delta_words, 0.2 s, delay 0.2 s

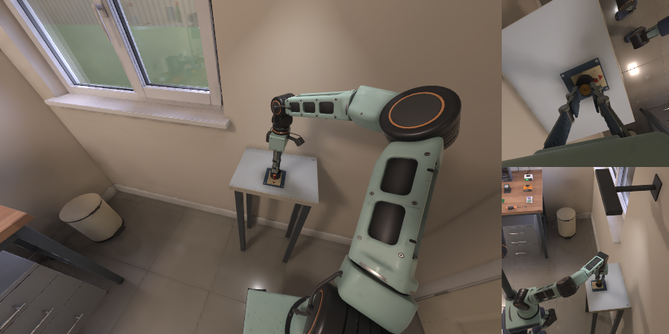R 114 510 551, 1 100 0, -38 1 -92, 25. Base. Camera 585, 0 68 73, 100 0 0

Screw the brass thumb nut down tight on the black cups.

R up 1 tipaway 0 open 12 B500500500
